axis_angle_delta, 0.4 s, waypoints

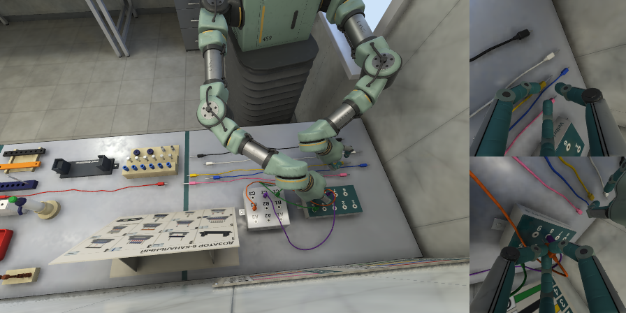R 658 -21 92, 13 60 -79, 12 78 61, 4, tips 0 -8 142, 11 4 143, -10 3 143. L 545 128 58, 10 70 -71, 10 70 70, 28, tips 0 22 147, 19 -11 147, -19 -11 147. Base. Camera 784 -354 777, -44 12 -89, 27 96 0

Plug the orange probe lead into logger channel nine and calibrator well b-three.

right position: 0.0 -0.1 -0.5; rotation: -0.39 -0.39 -0.84 0.1; gripper: 1.3; thumb: 0.1 0.0 0.0; index: -3.0 -0.4 -2.1; middle: 2.8 -0.3 -1.8
left position: 0.1 0.2 -0.5; rotation: -0.38 -0.71 -0.58 0.3; gripper: 2.8; thumb: 0.0 0.0 0.0; index: 0.1 -0.1 0.0; middle: 0.0 0.0 0.0
